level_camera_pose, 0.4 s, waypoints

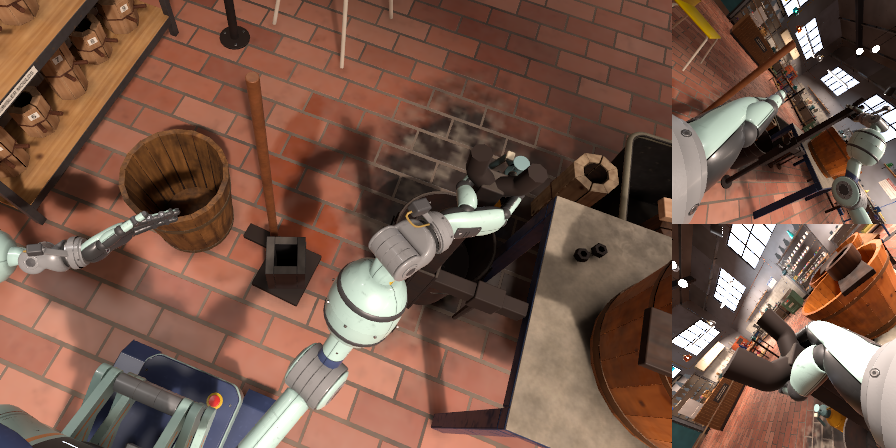R 298 650 373, 36 9 93, 93 3 -37, 22, tips 9 30 121, 18 76 123, 4 57 124, -12 67 121. L -307 920 311, 89 0 -45, -45 -3 -89, 28, tips 55 -104 75, 26 -140 101, 5 -154 102, -18 -145 97. Camera 1719, 6 92 39, 100 -7 0
R575663343536509593593503463022t500500500i500500500m500500500r500500500 L423730328589500455455497411028t500500500i500500500m500500500r500500500

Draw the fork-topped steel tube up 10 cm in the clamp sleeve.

R574661342536510593593503464008t508525492i501485499m500494497r499497499 L423730328589500454454497411029i501498497
